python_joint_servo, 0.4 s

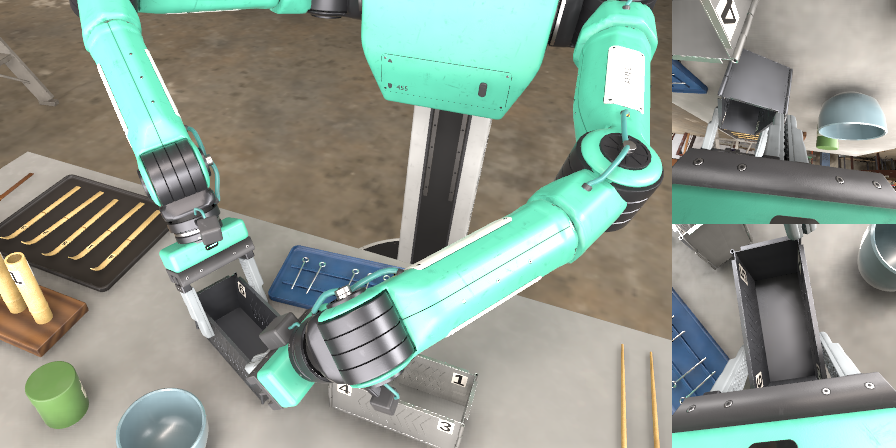R joints 101 43 -119 96 -75 40 -16, 660 -171 55, 22 42 -88, 87 -48 -1, 78. L joints 80 4 -82 40 -62 72 -73, 748 -85 86, -15 -66 -74, 98 -21 -1, 2. Torso joints 590. Camera 1092 133 646, -72 -26 -64, -34 94 1
right.servo_j([1.761, 0.744, -2.075, 1.674, -1.314, 0.704, -0.280])
right.gripper.move(0.078)
left.servo_j([1.398, 0.064, -1.424, 0.706, -1.081, 1.263, -1.281])
left.gripper.move(0.002)
torso.move(0.590)

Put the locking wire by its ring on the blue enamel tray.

right.servo_j([1.760, 0.744, -2.075, 1.673, -1.312, 0.705, -0.281])
right.gripper.move(0.072)
left.servo_j([1.401, 0.062, -1.422, 0.702, -1.079, 1.269, -1.279])
left.gripper.move(0.000)
